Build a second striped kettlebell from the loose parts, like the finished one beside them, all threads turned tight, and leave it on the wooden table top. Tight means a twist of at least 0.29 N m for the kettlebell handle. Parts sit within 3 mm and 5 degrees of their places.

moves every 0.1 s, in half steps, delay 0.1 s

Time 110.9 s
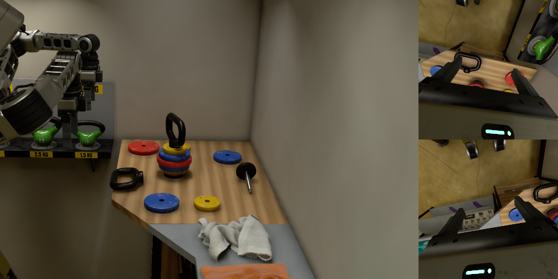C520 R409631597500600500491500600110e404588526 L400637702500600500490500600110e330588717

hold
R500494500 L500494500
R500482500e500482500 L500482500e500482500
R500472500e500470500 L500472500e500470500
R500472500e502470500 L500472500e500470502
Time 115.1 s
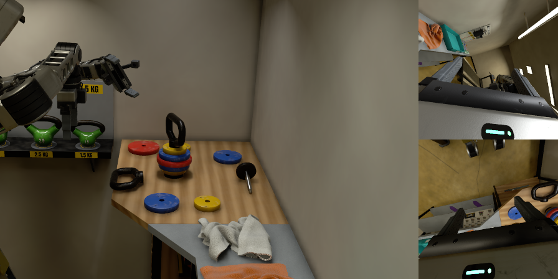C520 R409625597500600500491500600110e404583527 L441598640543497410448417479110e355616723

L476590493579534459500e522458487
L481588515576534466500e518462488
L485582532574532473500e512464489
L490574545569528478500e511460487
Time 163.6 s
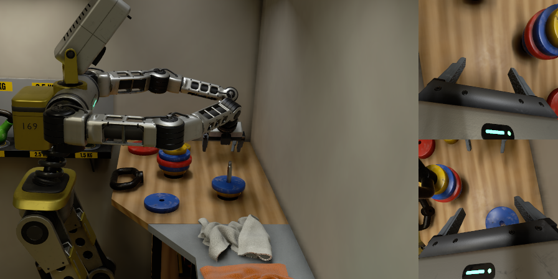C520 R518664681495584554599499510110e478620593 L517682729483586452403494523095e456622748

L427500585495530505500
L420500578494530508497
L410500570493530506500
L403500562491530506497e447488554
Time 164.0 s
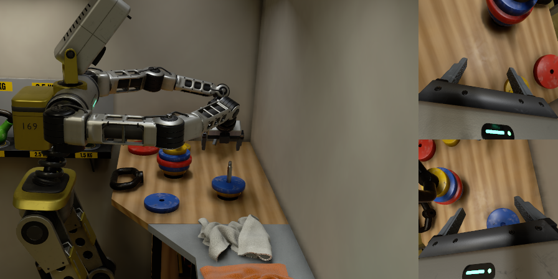C520 R518664682495584554600499509110e478620594 L500682747469583453411492545089e449623755

L398498548489530507500
L395498533489528507497
L389498518489528507500
L386498506487528507497
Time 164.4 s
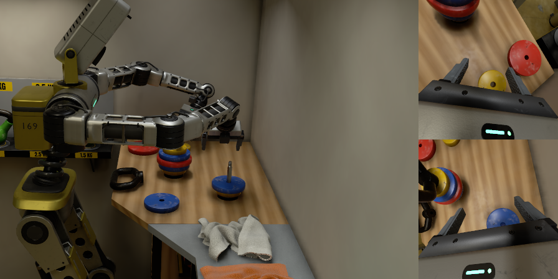C520 R518664681495584554600500509110e478620594 L477682757455578455424493564083e435621768

L388500495485526508500
L391506491485526508500
L411528490485524508500
L437544492487520507500e485506506
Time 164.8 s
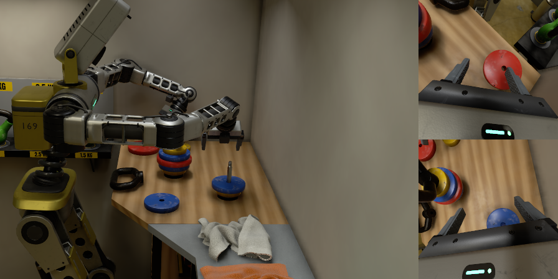C520 R518664681495584554600499509110e478620594 L452683756443571458439497579080e417621776

L469532497491512504500
L491510498496504501497
hold
L502500500
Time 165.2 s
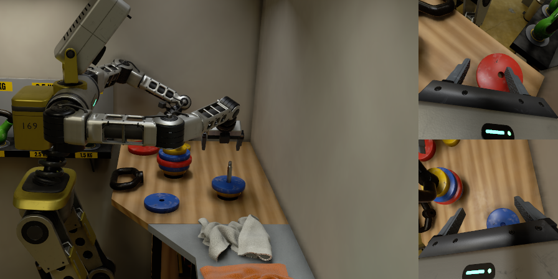C520 R518664681495584554600499509110e478620594 L446689755438567459445500583078e415622777

hold
hold
hold
L497514497
L497528495
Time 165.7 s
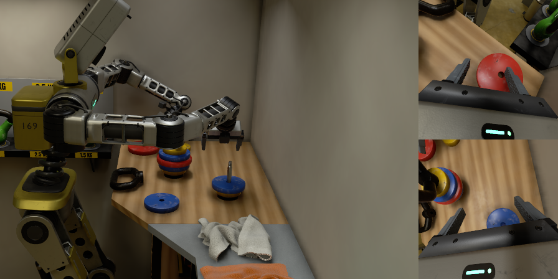C520 R518664681495584554600499509110e478620594 L446689755438567459445500583077e415622777

L497534497
L500534498
L500528500
L500522500
